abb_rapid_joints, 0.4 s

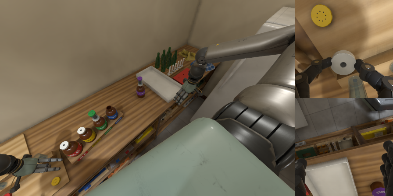R joints -14 110 -14 117 -57 5 29, 360 -502 1097, 0 -1 -100, 0 100 -1, 126, tips 0 -75 145, 23 74 147, 0 74 147, -23 74 147. L joints 83 64 -119 89 -55 -2 6, 465 460 946, 0 0 -100, 32 95 0, 33, tips 0 26 144, 23 -94 136, 0 -25 146, -23 -94 136. Torso joints 941. Base. Camera 118 -39 1661, 52 -32 -79, -52 -85 0
T_ROB_R: MoveAbsJ [-13.6,110.2,-13.7,117.0,-56.9,5.1,28.6], vmax, fine, tool0;
T_ROB_R: g_MoveTo 126.1;
T_ROB_R: Set_thumb [0.0,-75.3,145.1];
T_ROB_R: Set_index [23.0,73.6,146.7];
T_ROB_R: Set_middle [0.0,73.6,146.7];
T_ROB_R: Set_ring [-23.0,73.6,146.7];
T_ROB_L: MoveAbsJ [83.3,63.8,-119.0,88.6,-54.9,-2.4,6.1], vmax, fine, tool0;
T_ROB_L: g_MoveTo 33.4;
T_ROB_L: Set_thumb [0.0,25.6,143.6];
T_ROB_L: Set_index [23.0,-93.9,136.3];
T_ROB_L: Set_middle [0.0,-25.4,145.8];
T_ROB_L: Set_ring [-23.0,-93.9,136.2];
Set_torso [941.4];
Set_base [0.0,0.0,0.0];

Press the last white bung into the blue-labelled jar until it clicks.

T_ROB_R: MoveAbsJ [-13.9,110.1,-13.4,116.8,-56.9,4.9,28.6], vmax, fine, tool0;
T_ROB_L: MoveAbsJ [93.3,66.2,-114.8,98.1,-68.3,-1.9,12.4], vmax, fine, tool0;
T_ROB_L: g_MoveTo 18.6;
T_ROB_L: Set_thumb [0.0,-16.7,118.9];
T_ROB_L: Set_index [23.0,-82.0,143.3];
T_ROB_L: Set_middle [0.0,32.3,101.3];
T_ROB_L: Set_ring [-23.0,-82.1,143.2];
Set_torso [942.8];
Set_base [0.0,-0.1,0.0];
